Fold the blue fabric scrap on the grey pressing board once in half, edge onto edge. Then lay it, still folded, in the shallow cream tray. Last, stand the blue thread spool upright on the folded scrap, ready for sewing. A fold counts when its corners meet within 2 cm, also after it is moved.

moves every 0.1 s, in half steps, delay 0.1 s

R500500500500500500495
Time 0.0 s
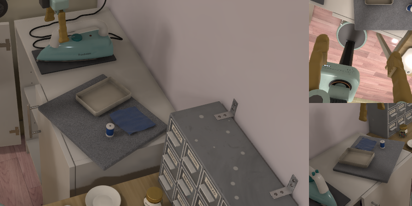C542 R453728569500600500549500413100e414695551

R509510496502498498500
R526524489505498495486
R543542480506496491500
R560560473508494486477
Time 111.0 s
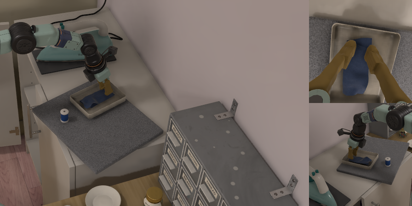C542 R492795584527595519559499420018e431726555

R453468464469506520500
R450472462467506520500
R457478467471506518500
R467484476476504513500
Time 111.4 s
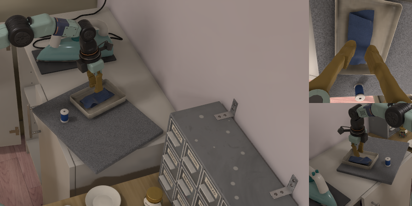C542 R483788577515599498557489419018e429721557

R481492485
R493496493494502503500
hold
hold
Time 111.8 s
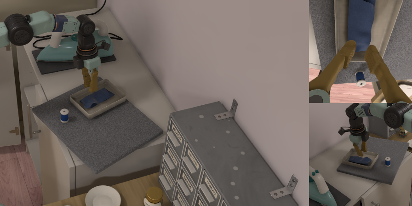C542 R480786574511599489556485419018e428721558

hold
R493512485505496505494
R484524470512492508489
R478530459514490512500
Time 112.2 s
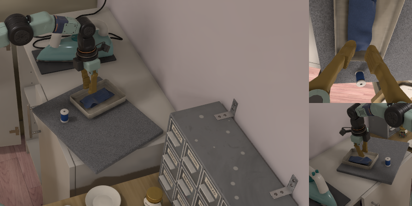C542 R479788572509599491558488419018e428721557

R478532457514490512482
R484536468510494508500
R491536483507496505500
R499528496
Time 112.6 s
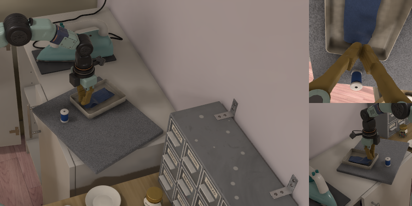C542 R475795565502600501563499422000e429716551

R505516503
R509510506
R509502506
R512500508
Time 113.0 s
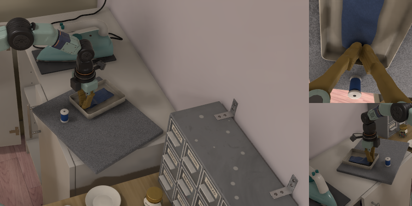C542 R476799566501600502563500423000e430719550

R510500508
R510500508
R510500508
hold
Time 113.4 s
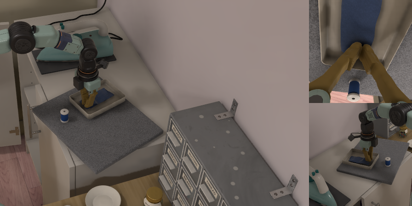C542 R478798567501600501563500423000e431723551

hold
hold
R505498503
R507500505
R509500506
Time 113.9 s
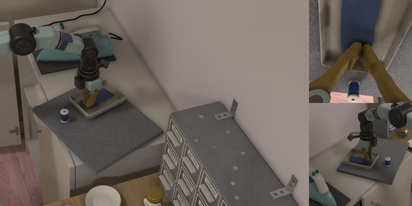C542 R479798568501600501563500423000e431725552

R509500506
hold
hold
hold
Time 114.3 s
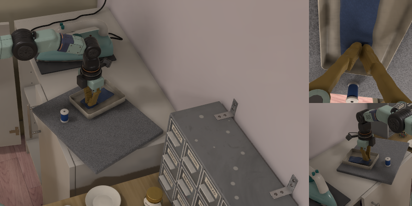C542 R480798569501600501563500423000e432730552

R497482496500500500510
R495466495500504498500
R497470496497516496500
R500484500497528496515
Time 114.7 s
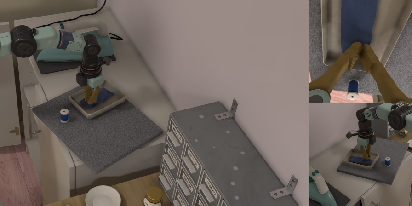C542 R480795569502600501563500422000e431725552

R507494503497534494500
R509498502495536495506
R509500502497538492500
R507500503497538492506
